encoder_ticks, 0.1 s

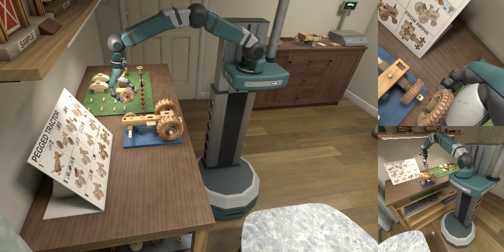R joints 86 57 56 63 3, 115 -630 1015, 0 54 -84, 0 -84 -54, 63, tips 15 8 125, 23 86 126, 6 86 125. Torso joints 719. Base. Camera 1122 -550 1560, -78 18 -59, 19 98 4
3032,2698,2682,2762,2087,63,15,8,125,23,86,126,6,86,125,719,0,0,2048

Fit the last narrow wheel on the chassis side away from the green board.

3032,2698,2682,2762,2087,48,15,24,124,23,78,126,6,77,124,719,56,0,2049
